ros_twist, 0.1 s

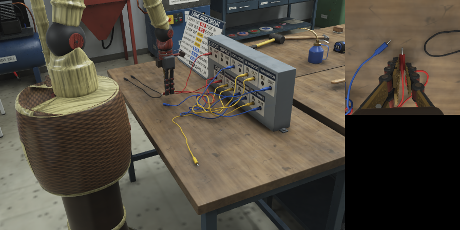R 462 218 54, 0 1 -100, -4 100 1, 10. Base. Camera -38 -1174 716, 30 83 -47, 92 -38 -7

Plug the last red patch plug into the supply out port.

twist: {linear: {x: -0.005, y: -0.114, z: 0.177}, angular: {x: -0.01, y: 0.07, z: -1.32}}
gripper: {position: 0.000}
cmd_vel: {linear: {x: 0.000, y: 0.000}, angular: {z: 0.00}}
